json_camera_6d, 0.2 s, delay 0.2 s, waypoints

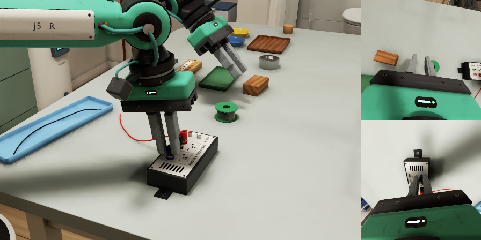R -20 41 708, 16 88 45, -95 1 31, 13. L 126 -108 932, 62 79 4, -47 40 -79, 22. Camera 421, 0 -89 -46
{"right": {"position": [-0.020, 0.041, 0.708], "rotation": [-0.272, 0.476, -0.836, -0.949, 0.009, 0.314], "gripper": 0.013}, "left": {"position": [0.126, -0.108, 0.932], "rotation": [0.634, -0.470, -0.614, -0.466, 0.401, -0.789], "gripper": 0.022}}

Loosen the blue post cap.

{"right": {"position": [-0.017, 0.042, 0.708], "rotation": [0.391, 0.352, -0.850, -0.906, 0.310, -0.288], "gripper": 0.009}, "left": {"position": [0.126, -0.108, 0.932], "rotation": [0.638, -0.469, -0.610, -0.461, 0.402, -0.791], "gripper": 0.022}}
